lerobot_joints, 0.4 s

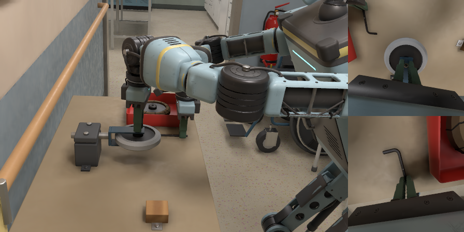R joints 97 27 -79 104 73 -96 -105, 466 -88 12, 1 0 -100, 0 -100 0, 6. L joints 117 10 -88 64 89 -92 45, 603 52 106, 1 1 -100, 16 99 1, 12. Torso joints 406. Base. Camera 588 984 580, -8 -90 -43, -100 6 6
{"right_j1.pos": 97.2, "right_j2.pos": 26.9, "right_j3.pos": -79.5, "right_j4.pos": 104.3, "right_j5.pos": 73.0, "right_j6.pos": -95.6, "right_j7.pos": -105.0, "right_grip.pos": 5, "left_j1.pos": 117.2, "left_j2.pos": 10.0, "left_j3.pos": -87.6, "left_j4.pos": 63.8, "left_j5.pos": 88.8, "left_j6.pos": -92.5, "left_j7.pos": 44.6, "left_grip.pos": 11, "t1.pos": 405.6, "forward.pos": 0.0, "left.pos": 0.0, "turn_left.pos": 0.0}

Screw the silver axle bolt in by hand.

{"right_j1.pos": 97.1, "right_j2.pos": 26.8, "right_j3.pos": -79.6, "right_j4.pos": 104.2, "right_j5.pos": 72.8, "right_j6.pos": -95.4, "right_j7.pos": -105.0, "right_grip.pos": 0, "left_j1.pos": 117.1, "left_j2.pos": 10.0, "left_j3.pos": -87.8, "left_j4.pos": 63.7, "left_j5.pos": 88.9, "left_j6.pos": -92.3, "left_j7.pos": -3.4, "left_grip.pos": 0, "t1.pos": 406.3, "forward.pos": 0.0, "left.pos": 0.0, "turn_left.pos": 0.0}
